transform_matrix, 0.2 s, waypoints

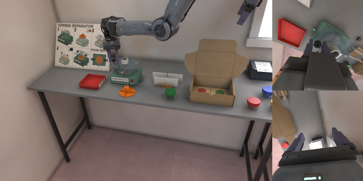R 304 -57 335, 28 20 -94, 89 -43 17, 94. L 391 622 134, 0 1 -100, -8 -100 -1, 33. Base. Camera -763 559 697, 82 -4 -57, -9 -99 -7
right matrix: 0.370 0.886 0.280 0.304 0.881 -0.430 0.195 -0.057 0.293 0.174 -0.940 0.335; gripper: 0.094
left matrix: 0.997 -0.081 -0.004 0.391 -0.081 -0.997 0.006 0.622 -0.004 -0.006 -1.000 0.134; gripper: 0.033
base: 0.000 0.000 0.000

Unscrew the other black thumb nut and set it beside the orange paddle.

left matrix: 0.860 -0.510 0.000 0.391 -0.510 -0.860 -0.001 0.622 0.001 0.001 -1.000 0.134
